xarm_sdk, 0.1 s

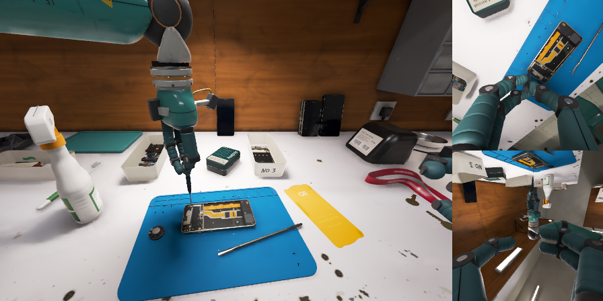R 338 -223 932, 50 87 0, -87 50 -1, 33, tips 0 -26 130, 12 25 131, -12 24 131. L 475 78 863, 0 1 -100, -80 -60 0, 0, tips 0 9 145, 12 -7 147, -12 1 144. Base. Head -1 29. Camera 198 -1 1047, 88 -1 -48, -1 -100 0
right.set_servo_cartesian([337.9, -222.5, 932.1, -106.0, 89.7, -46.0])
right.set_gripper_position(225)
right.move_thumb(0.0, -26.0, 129.7)
right.move_index(11.5, 24.7, 131.1)
right.move_middle(-11.5, 24.5, 130.7)
left.set_servo_cartesian([475.2, 78.5, 862.9, -180.0, 0.4, -53.3])
left.set_gripper_position(0)
left.move_thumb(0.0, 8.7, 145.0)
left.move_index(11.5, -7.4, 146.9)
left.move_middle(-11.5, 1.3, 144.1)
base.move(0.0, 0.0, 0.0)
head.move(-0.6, 28.5)

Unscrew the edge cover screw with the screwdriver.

right.set_servo_cartesian([338.3, -222.3, 932.0, -107.1, 89.7, -47.0])
right.set_gripper_position(227)
right.move_thumb(0.0, -25.6, 130.0)
right.move_index(11.5, 24.8, 131.0)
right.move_middle(-11.5, 24.9, 130.5)
left.set_servo_cartesian([473.0, 80.6, 860.4, -180.0, 0.4, -37.5])
left.move_thumb(0.0, -2.4, 140.0)
left.move_index(11.5, 9.8, 138.0)
left.move_middle(-11.5, 5.7, 142.0)
base.move(-0.1, -0.1, 0.0)
head.move(-0.6, 28.3)
